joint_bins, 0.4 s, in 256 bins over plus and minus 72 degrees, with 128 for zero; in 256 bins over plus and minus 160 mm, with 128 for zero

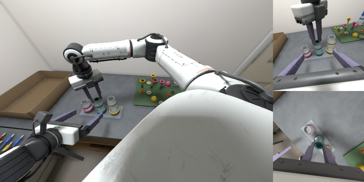R joints 91 31 -91 87 -90 88 -115, 519 -147 127, 3 1 -100, -17 -99 -1, 36. L joints 79 35 -99 122 -151 42 -121, 457 -65 133, 48 -66 -57, -81 -59 0, 128. Torso joints 376. Base. Head -47 45. Camera 124 -59 527, 48 -51 -71, -73 -68 0

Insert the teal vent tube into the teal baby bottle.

128 128 128 128 128 128 128 101 128 128 128 128 128 128 128 255 128 128 128 128 128 128
